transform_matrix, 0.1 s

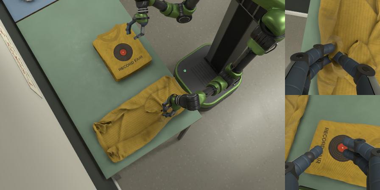R 535 -307 1051, 70 15 -69, 21 -98 0, 34, tips 0 -26 145, 12 25 146, -12 25 146. L 646 183 971, 49 1 -87, 2 -100 0, 0, tips 0 6 146, 12 -5 147, -12 -6 148. Base. Camera 987 468 2715, -16 -25 -96, -82 58 -1
right matrix: 0.677 0.212 0.704 0.535 0.146 -0.977 0.153 -0.307 0.721 0.000 -0.693 1.051; gripper: 0.034; thumb: 0.000 -0.026 0.145; index: 0.012 0.025 0.146; middle: -0.012 0.025 0.146
left matrix: 0.869 0.021 0.495 0.646 0.018 -1.000 0.012 0.183 0.495 -0.002 -0.869 0.971; gripper: 0.000; thumb: 0.000 0.006 0.146; index: 0.012 -0.005 0.147; middle: -0.012 -0.006 0.148
base: 0.000 0.000 0.000

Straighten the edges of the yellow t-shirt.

right matrix: 0.677 0.212 0.705 0.534 0.146 -0.977 0.153 -0.307 0.721 -0.001 -0.693 1.051; index: 0.012 0.025 0.147; middle: -0.012 0.025 0.147
left matrix: 0.878 0.003 0.479 0.652 0.002 -1.000 0.003 0.154 0.479 -0.002 -0.878 0.963; thumb: 0.000 -0.020 0.131; index: 0.012 0.014 0.137; middle: -0.012 0.017 0.136
